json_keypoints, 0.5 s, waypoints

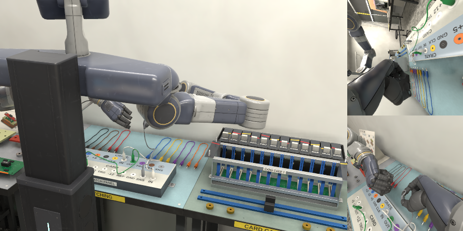R 437 -28 173, -41 54 -74, 88 46 -14, 0, tips 11 37 124, 17 56 125, 7 45 62, -10 43 55, -22 42 51. L 447 55 143, 48 -52 -70, 73 69 -2, 6, tips 18 -32 106, 18 -62 108, 7 -43 75, -10 -40 66, -21 -39 60. Base. Camera -828 -551 787, 88 28 -39, 31 -95 1
{"right": {"points": [485.7, -92.5, 261.8, 428.4, -32.5, 174.5, 445.9, -23.3, 171.7], "thumb": [11.0, 36.6, 123.7], "index": [17.2, 56.1, 125.5], "middle": [6.5, 44.9, 62.2], "ring": [-9.7, 43.5, 55.4], "little": [-22.1, 41.6, 51.0]}, "left": {"points": [389.7, 118.2, 227.0, 456.8, 64.0, 142.5, 438.2, 46.5, 142.9], "thumb": [17.9, -32.1, 106.1], "index": [17.8, -62.0, 107.9], "middle": [6.6, -43.1, 74.6], "ring": [-9.8, -40.4, 66.1], "little": [-21.4, -38.7, 59.6]}, "base": [0.0, 0.0, 0.000]}

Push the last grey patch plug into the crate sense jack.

{"right": {"points": [409.1, -153.3, 271.4, 357.3, -113.8, 170.2, 374.2, -103.4, 167.6], "thumb": [18.5, 66.7, 110.9], "index": [22.0, 26.9, 110.4], "middle": [6.5, 44.9, 62.0], "ring": [-9.9, 42.8, 55.6], "little": [-21.7, 41.6, 51.0]}, "left": {"points": [407.0, 75.4, 238.0, 461.3, 53.5, 132.5, 447.6, 31.9, 133.0], "thumb": [17.9, -32.0, 106.1], "index": [17.8, -61.9, 107.8], "middle": [6.5, -43.7, 74.4], "ring": [-9.8, -40.1, 65.4], "little": [-21.2, -38.7, 59.6]}, "base": [-0.1, 0.1, 0.000]}
